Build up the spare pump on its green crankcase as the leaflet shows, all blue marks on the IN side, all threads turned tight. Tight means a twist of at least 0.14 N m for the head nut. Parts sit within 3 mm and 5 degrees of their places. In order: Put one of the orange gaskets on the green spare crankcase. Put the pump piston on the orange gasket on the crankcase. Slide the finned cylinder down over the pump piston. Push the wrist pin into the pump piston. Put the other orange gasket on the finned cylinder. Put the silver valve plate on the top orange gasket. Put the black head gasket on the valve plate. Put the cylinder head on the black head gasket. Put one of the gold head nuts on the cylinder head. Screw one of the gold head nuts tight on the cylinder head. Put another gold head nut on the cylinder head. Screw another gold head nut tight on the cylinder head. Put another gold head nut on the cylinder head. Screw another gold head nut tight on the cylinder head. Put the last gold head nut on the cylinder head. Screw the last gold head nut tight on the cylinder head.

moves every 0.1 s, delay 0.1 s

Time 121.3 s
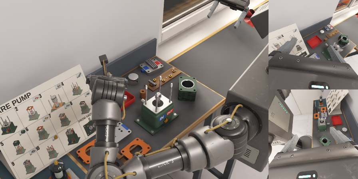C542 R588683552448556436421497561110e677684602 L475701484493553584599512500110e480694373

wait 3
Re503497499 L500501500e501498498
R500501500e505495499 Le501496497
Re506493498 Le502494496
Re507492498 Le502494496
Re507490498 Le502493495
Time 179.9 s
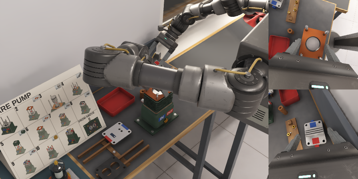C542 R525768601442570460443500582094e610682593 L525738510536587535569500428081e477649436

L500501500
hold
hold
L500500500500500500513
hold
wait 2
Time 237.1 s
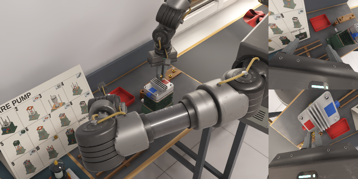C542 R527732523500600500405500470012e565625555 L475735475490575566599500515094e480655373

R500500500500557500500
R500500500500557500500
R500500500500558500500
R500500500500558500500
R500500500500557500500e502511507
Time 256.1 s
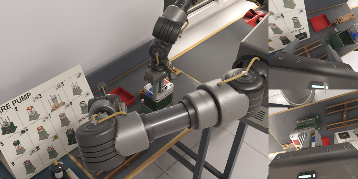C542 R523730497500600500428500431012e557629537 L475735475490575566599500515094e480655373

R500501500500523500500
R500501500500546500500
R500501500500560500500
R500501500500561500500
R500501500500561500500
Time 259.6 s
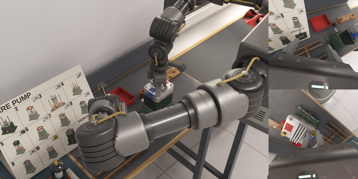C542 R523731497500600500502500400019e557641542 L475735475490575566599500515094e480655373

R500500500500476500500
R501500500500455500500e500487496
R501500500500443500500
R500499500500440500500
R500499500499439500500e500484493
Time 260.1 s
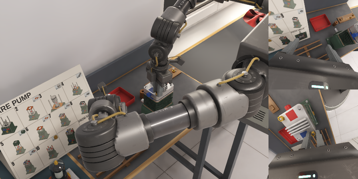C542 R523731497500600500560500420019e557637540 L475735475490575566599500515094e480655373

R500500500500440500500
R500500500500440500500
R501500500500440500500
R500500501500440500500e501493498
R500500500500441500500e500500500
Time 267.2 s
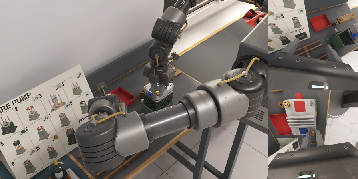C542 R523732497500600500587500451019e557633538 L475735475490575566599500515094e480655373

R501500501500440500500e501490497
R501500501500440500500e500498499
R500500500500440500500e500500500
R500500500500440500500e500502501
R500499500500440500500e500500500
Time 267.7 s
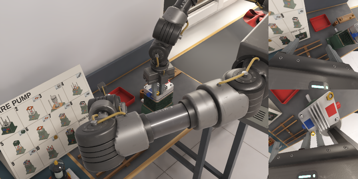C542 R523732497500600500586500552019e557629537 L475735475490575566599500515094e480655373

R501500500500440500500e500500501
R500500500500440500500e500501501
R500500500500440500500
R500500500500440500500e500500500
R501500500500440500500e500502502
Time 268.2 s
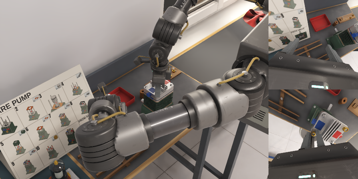C542 R523732497500600500498500600019e557629536 L475735475490575566599500515094e480655373

R501500500500440500500e500502501
R500500500500439500500e500502501
R500500500500439500500
R500500500500441500500e500501501
R500499500500440500500e500501501
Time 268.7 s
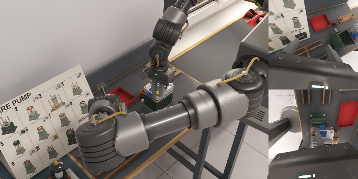C542 R523732497500600500413500548019e557629536 L475735475490575566599500515094e480655373

R500499500500441500500e500501501
R500500501500447500500
R501500500500457500500
R501500500500472500500
R500500500500487500500
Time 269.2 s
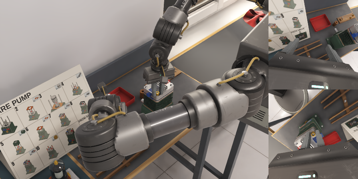C542 R523732497500600500409500458019e557628536 L475735475490575566599500515094e480655373

R500500500
hold
R500500500500500500490
hold
hold
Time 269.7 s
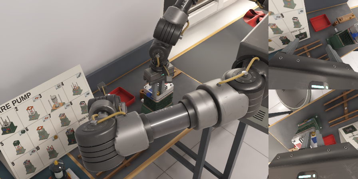C542 R523732497500600500415500447019e557627535 L475735475490575566599500515094e480655373

hold
R500500500500512500500
R500500500500534500500
R500500500500551500500
R500500500500557500500
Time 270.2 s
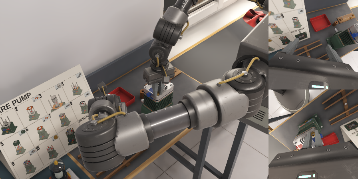C542 R523732497500600500410500457012e557629536 L475735475490575566599500515094e480655373

R501500500500557500500
R501500500500557500500
R501500500500557500500
R501500500500558500500
R501500500500558500500
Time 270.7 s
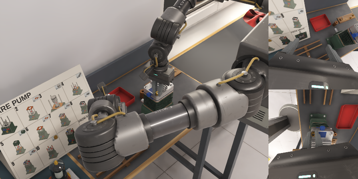C542 R522732497500600500420500559012e557637540 L475735475490575566599500515094e480655373

R501500500500558500500e500504501
R501500500500558500500
R501500500500558500500e500497499
R501500499500558500500
R501500499500557500500e500496499
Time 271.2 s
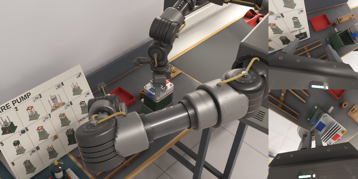C542 R522732497500600500508500600012e557640541 L475735475490575566599500515094e480655373

R501500499500557500500
R501500499500557500500e500496499
R501500499500557500500
R501500499500558500500e500498500
R501500499499558500500e500502500
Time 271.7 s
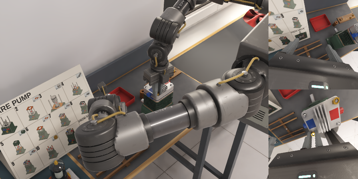C542 R522732497500600500583500556012e557640541 L475735476490575566599500515094e480655373

R501500499500558500500e500499500
R501500499500557500500e500502500
R501500499500558500500e500498499
R500500499500558500500
R500500499500558500500e500499500
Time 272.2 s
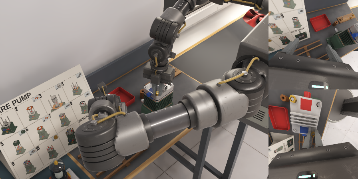C542 R523732497500600500587500450012e557639541 L475735475490575566599500515094e480655373

R500500499500558501500
R500500499500558501500e500500500
R500500499499545500500e500499500
R500499499499523500500
hold
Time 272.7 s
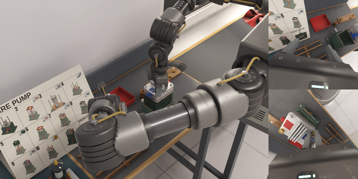C542 R523732497500600501509500400012e557640541 L475735476490575566599500515094e480655373

R500499499500501500500
hold
hold
R500499499500500500510
R500499499500500500507
hold
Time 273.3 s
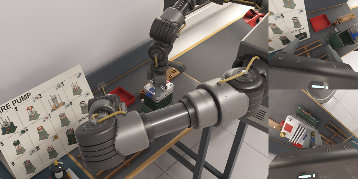C542 R523732497500600500503500400012e557640541 L475735476490575566599500515094e480655373

hold
R500500501500495500500
R500500501500476500500
R500500501500455500500
R500500500500443500500e501483496
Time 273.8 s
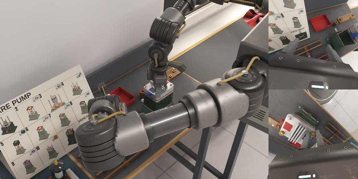C542 R523732497500600500515500401019e557639541 L475735475490575566599500515094e480655373

R501500500499440500500
R501499500500440500500
R501499500500440500500e500484491
R500500500500440500500e500488493
R500500500500440500500e500494496
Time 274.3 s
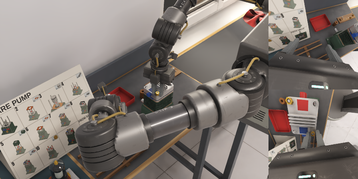C542 R523732497500600500592500461019e557631537 L475735475490575566599500515094e480655373

R500500500500441500500e500500500
R500500500500440500500e500500500
R500500500500440500500e500501501
R501500500500440500500e500501501
R501500500500439500500
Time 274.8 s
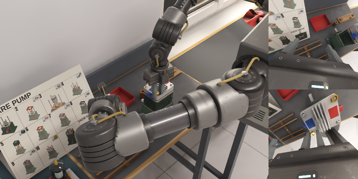C542 R523732497500600500586500551019e557630537 L475735475490575566599500515094e480655373

R500500501500440500500e500500500
R500500500500440500500e500502501
R500500500500440500500e500503502
R500500501500440500500
R500499500500440500500e500498499
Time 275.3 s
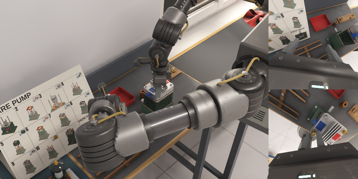C542 R523732497500600500488500599019e557630537 L475735475490575566599500515094e480655373

R501499499500440500500e500501501
R501500500500440500500e500501501
R500500500500440500500e500501501
R500500500500440500500e500500500
R500500500500441500500e500500500
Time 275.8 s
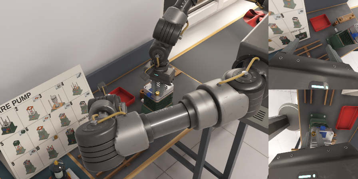C542 R523732497500600500408500539019e557629536 L475735475490575566599500515094e480655373

R500500500500442500500e500500500
R500500500500452500500e500502501
R501500500500464499500
R501500501500480499500
hold
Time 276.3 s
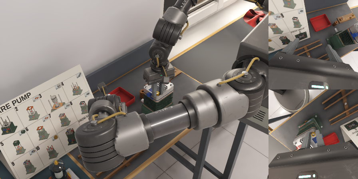C542 R523732497500600500412500453019e557630536 L475735475490575566599500515094e480655373

hold
R500500500500500500490
hold
hold
hold
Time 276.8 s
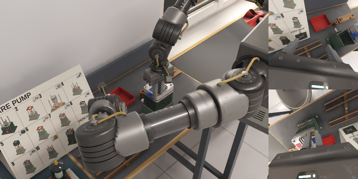C542 R523732497500600500415500447013e557629536 L475735475490575566599500515094e480655373

R500500500500504500500
R500500500500523500500
R500500500500543501500
R500500500500555501500
R501500500500558500500
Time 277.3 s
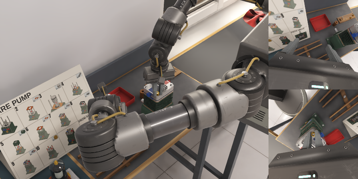C542 R523732497500600500401500484012e557631537 L475735475490575566599500515094e480655373

R501500500500557500500
R501500500500557500500
R501500500500557500500
R501500500500558500500e500506502
R501500500500558500500
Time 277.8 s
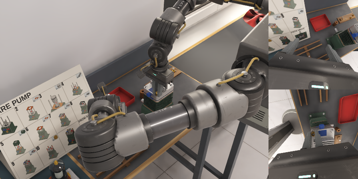C542 R522732497500600500433500574012e557639541 L475735475490575566599500515094e480655373

R501500500500557500500e500498500
R501500500500558500500
R501500499500558500500e500498499
R501500499500558500500e500502500
R501500499500557500500e500498499
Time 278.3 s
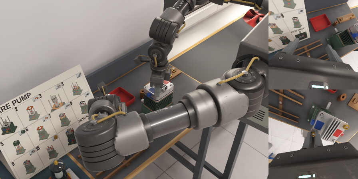C542 R522732497500600500528500596012e557640541 L475735476490575566599500515094e480655373

R501500499500557500500e500501500
R501500499500558500500e500497499
R501500499500557500500
R501500499500558500500e500499500
R501500499500558500500
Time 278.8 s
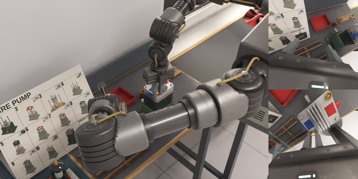C542 R523732497500600500596500529012e557640541 L475735476490575566599500515094e480655373

R501500499500558500500e500496499
R501500499500558500500
R501500499500558500500e500497499
R500500499500558500500
R500500499500558500500e500498500
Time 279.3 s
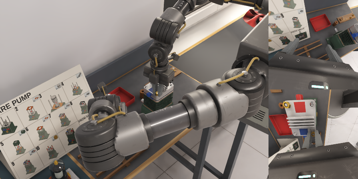C542 R523732497500600500575500434012e557640541 L475735476490575566599500515094e480655373

R500500499500558501500e500501500
R500500499500554501500
R500500499499536500500
R500500499499514500500
hold
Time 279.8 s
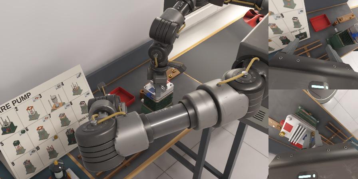C542 R523732497500600500505500400012e557642542 L475735475490575566599500515094e480655373

hold
R500500499500500500510
R500500499500500500507
hold
hold
R500499501500496500500
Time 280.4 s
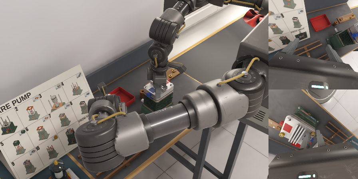C542 R523732497500600500503500400019e557642542 L475735475490575566599500515094e480655373

R500499501500478500500
R500500501500458500500
R501500500500446500500e500483495
R501499500500443500500
R500499500500443500500
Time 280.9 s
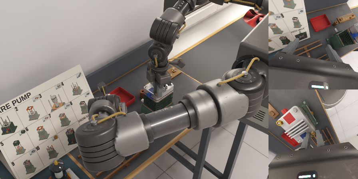C542 R523732497500600500540500409019e557639541 L475735475490575566599500515094e480655373

R500500500500443500500
R500500500500444500500
R501500500500443500500e501483493
R500500500500443500500e501490497
R500500500500443500500
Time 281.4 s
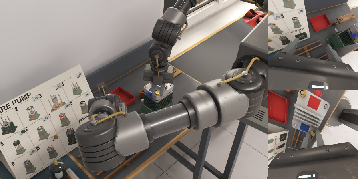C542 R523732497500600500599500484019e557631537 L475735475490575566599500515094e480655373

R500500500500443500500e500501501
R500499501500443500500
R501500500500443500500e500501501
R501500500500444500500e500503502
R501500500500443500500
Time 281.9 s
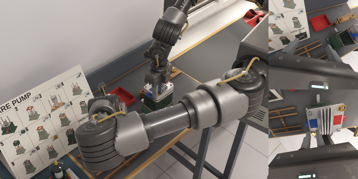C542 R523732497500600500559500581019e557629536 L475735475490575566599500515094e480655373

R500500500500443500500e500501501
R500499500500443500500
R500500500500443500500e500502501
R500500501500443500500e500500500
R501500500500444500500e500504502
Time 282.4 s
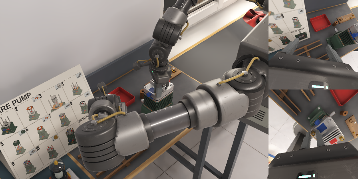C542 R523732497500600500465500594019e557629536 L475735475490575566599500515094e480655373

R500499500500453500500
R500500500500465500500e500500500
R500500500500481500500
hold
hold
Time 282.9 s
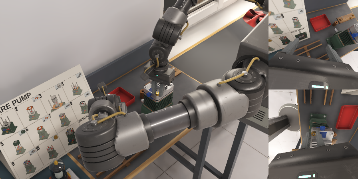C542 R523732497500600500412500548019e557630537 L475735475490575566599500515094e480655373

R500500500500500500488
hold
hold
hold
hold
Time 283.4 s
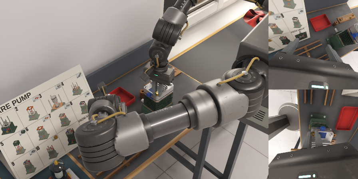C542 R523732497500600500412500547012e557630536 L475735475490575566599500515094e480655373

hold
R501499500500504500500
R501500500500522500500
R501500500500543500500
R501500500500556500500
R501500500500558500500
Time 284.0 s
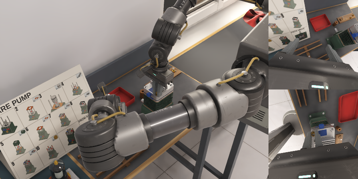C542 R522732497500600500436500577012e557632538 L475735475490575566599500515094e480655373

R501500500499558500500
R501500500499558500500
R501500499500558500500e500512504
R501500499500559500500e500503501
R501500499500558500500e500502501
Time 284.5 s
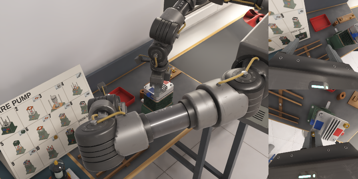C542 R522732497500600500532500595012e557640541 L475735476490575566599500515094e480655373

R501500499500558500500e500500500
R501500499500558500500e500500500
R501500499500558500500e500499500
R501500499500559500500e500500500
R501500499500558500500e500500500
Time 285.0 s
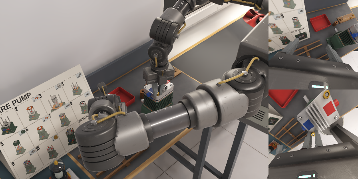C542 R523732497500600500597500523012e557640541 L475735476490575566599500515094e480655373

R501500499500558500500e500501500
R501500499500558500500e500500500
R501500499500558500500e500502501
R500500499500557500500e500499500
R500500499500547500500
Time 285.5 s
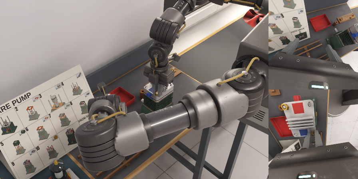C542 R523732497500600500572500430012e557640541 L475735475490575566599500515094e480655373

R500500499500537500500
R500500499500526500500e500499500
R500500499499519500500e500493498
R500500499500511501500
hold
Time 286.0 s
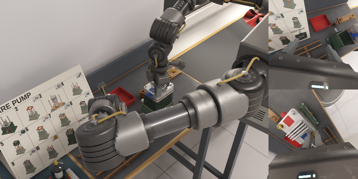C542 R523732497500600500528500404012e557640541 L475735475490575566599500515094e480655373

hold
hold
R500500499500501500510
R500500499500501500508
hold
hold
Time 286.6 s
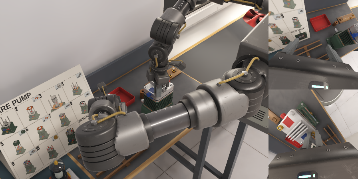C542 R523732497500600500526500403021e557639541 L475735476490575566599500515094e480655373

hold
hold
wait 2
R501487501
R503477504
R512476519499497501500
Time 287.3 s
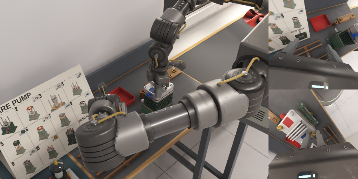C542 R523731497500600500526500403020e557638541 L475735475490575566599500515094e480655373

R523484534499493501500e520484541
R529494545499484502500e525487547
R530502548500474502500
R528511547500468501500
R525516545500466500500
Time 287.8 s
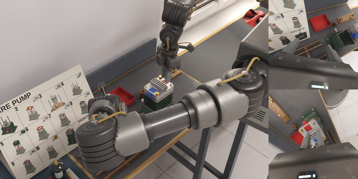C542 R531724511497600499540500409020e567631560 L475735475490575566599500515094e480655373

R522522546500465500500
R519525546500466500500
R517528546500468500500e524511527
R514530546500469500500
R510531545501471499500
